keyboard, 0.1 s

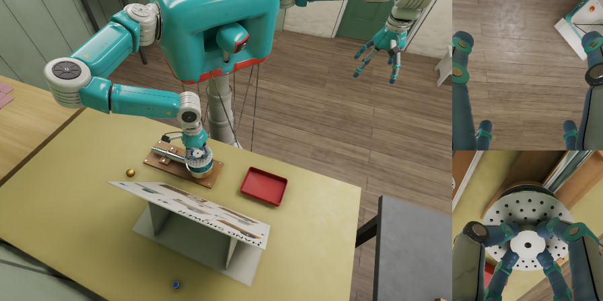R -114 675 483, 0 100 -1, 51 1 86, 30, tips 0 -21 122, 21 0 122, 0 22 123, -22 0 123. L 463 467 663, 0 100 0, -90 0 -44, 126, tips 0 73 123, 73 0 123, 0 -73 123, -73 0 123. Base. Camera 792, -2 81 59, 100 2 0

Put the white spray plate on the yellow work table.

R> a12 r2 w4 x14
